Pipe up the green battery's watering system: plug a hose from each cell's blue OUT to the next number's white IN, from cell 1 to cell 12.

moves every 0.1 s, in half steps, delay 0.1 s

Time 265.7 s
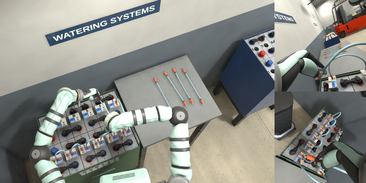C564 R480828358546583532414551494000t514533604i514549606m506538552e552781356 L454824396542590493433526431000t511470605i514454606m506462552e396805317

hold
hold
hold
hold
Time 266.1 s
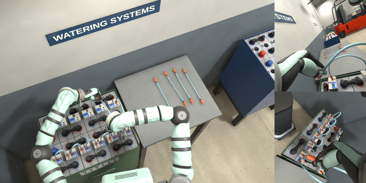C564 R481828359546583532414550494000t514533604i514549606m506538552e552781356 L456824397542591493433526431000t511470605i514454606m506462552e396805317

hold
hold
R500498518508502499500 L497496512495496494500
R496498541518506498500 L491494529491490489500
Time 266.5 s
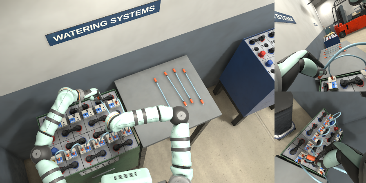C564 R480828359546583532414550495000t514533604i514549606m506538552e552781356 L455824397543590493433526430000t511470605i514454606m506462552e397805318

R493500553526510498500 L488494537488484483500t505470486i506529485e534520521
R491502557532512499500t503527487i505473486 L486494540486482477500t505466483i507533481m500500501e538526522
R489502557536512501500t504531483i506469482 L485498536486480475500t506462479i508536477e534522519
R489502553534514501500t504534479i507465478 L487500529486478477500t507459475i509539472e527524513
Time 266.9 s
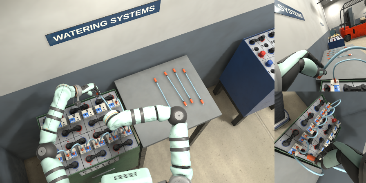C564 R479828370550575542415551509000t514533604i514549606m506538552e549781356 L453823405554584490444527422000t511470605i514455606m506462552e402808321

R490502547534516503500t506538475i509462474 L486498523486476477500t508456471i510542468e521526510
R490506545532516503500t507541471i510460469 L486502521486476475500t509453466i511544462e515520507
R488508543531516505500t507542469i510459467 L488504519486476475500
R488510541531518507500t506539474i509461472 L488504517486476477500i511545462
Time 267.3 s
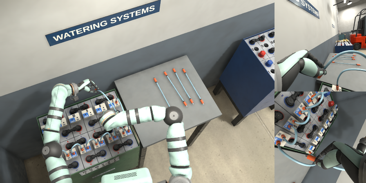C564 R477830382555564554417545532000t513533604i513549606m506538552e544782356 L450823411570571492463526411000t511470605i514454606m506462553e406813323

R488512539531520509500t507542469i510458467 L489506515486476477500t509456470i511544466m500500499
R488512537529520509500 L489508515488476477500t507461477i509540474
R487514535525522512500 L489510513488476477500t505467483i507534480m500499498
R487516535523522514500t506540472i509459470 L491510511488476477500t504474489i505527487
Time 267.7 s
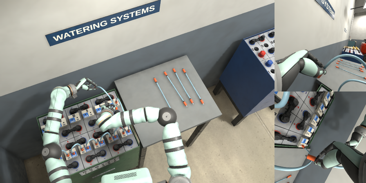C564 R474832392560555558421530553000t513534604i513549606m506538552e538785356 L447825416582557499484521404000t511469605i514453606m506462552e404817322

R489520535523522514500t505535479i508464477 L493514511486476477500i505527487
R487524535521524514500t504530483i507468482 L493518509486476477500m500500501
R485528534520524516500t505534480i508465478 L493524509488474477500
R485534534518524518500t506538475i509462473 L493532509488476477500t504472488m500501501
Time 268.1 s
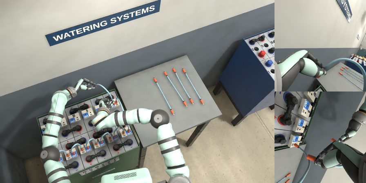C564 R470837400565551556430512571000t513533604i513549606m506538552e530791355 L445828420590542509505511401000t511470606i514455606m506461551e401822319

R483550532513522515500t507541471i510459469 L493548511488480481500
R483566530511516511500t507542469i511458467 L493562513491484487500
R488568521507508507500 L493566513493492493500
R495562511 L497562508
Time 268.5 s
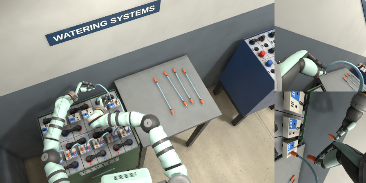C564 R466851408569553550443496582000t513534604i513549606m506538552e518805352 L442841424593529521522500402000t511470606i514455606m506462552e404831318

R498548502t507540472i510459470 L500546502t505467484i506530483
R500534498t505535479i508464477m500500499 L502532498498500500500t506463481i507534479
R502520498t504529484i507469483 L502518496t507460477i509538475
R500510498t502522490i504476489 L500508496i508537475
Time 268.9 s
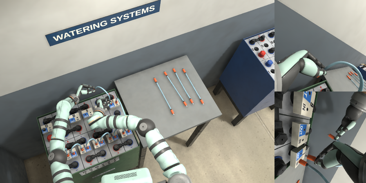C564 R465860409568553550444495582000t513534604i513549606m506538552e516810351 L442850425594529521522499402000t511470606i514455606m506462552e408834319

Ri505476489 Lt505467483i506531482
Rm500500501 L502498498t504472488i505526487
hold
hold
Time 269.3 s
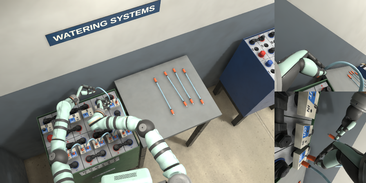C564 R465862409568553550443495582000t513533605i513549606m506538551e516811351 L441852425594529521522498402000t511470606i514455606m506462552e409834320

R502496500500502500500
hold
R502498498 L501494494
hold
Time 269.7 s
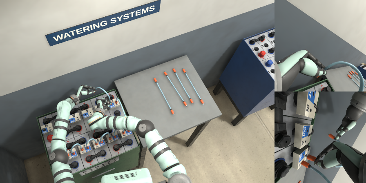C564 R465862410569553549444496583000t513533605i513549606m506538552e515811351 L442852425594529521522498402000t511470606i514455606m506462552e409834320

L501494494
hold
hold
hold
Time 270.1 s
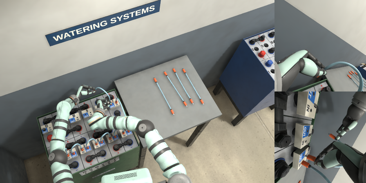C564 R465862409569553549444496583000t513532605i513549606m506538552e515812351 L442851424594529521522498402000t511470606i514455606m506462552e408835319

R502502500
R504506500
R504506500
R502506500
R502506500
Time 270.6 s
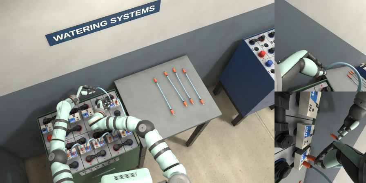C564 R465864410569553549444496583000t513532605i513549606m506538552e515812351 L442851424594529521522498402000t511470606i514455606m506462552e408835319

R504506498
R504508498t503526488i505474487
R504508500t504530485i506470484
Rt505534481i508467480
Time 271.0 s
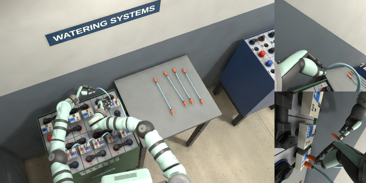C564 R466865410569553550444495583000t513533605i513549606m506538552e515814351 L441851424594529521522498402000t511471606i514455606m506462552e408834319

R502506500t506537477i509463476
Rt507540472i510460471
Rt508543468i511458467
hold
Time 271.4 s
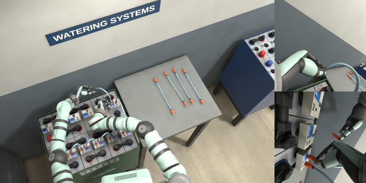C564 R466865410569553550444495583000t513533604i513549606m506538552e515814351 L441851424594529521522498402000t511471606i514455606m506462552e408834319

R504512500
R504516500
hold
R504514500
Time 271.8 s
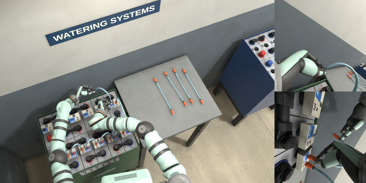C564 R466866410569553550444495583000t513534604i513550606m506538552e515815350 L442851424593529521522498402000t511471606i514455606m506462552e408834319

hold
hold
hold
R502504498
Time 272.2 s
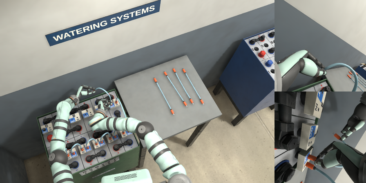C564 R466867410569553550444495583000t513534604i513550606m506538552e515815350 L442851424594529521522498402000t511471606i514455606m506462552e408834319

R502500496
R502496496
R502494498e498492500
R504494496
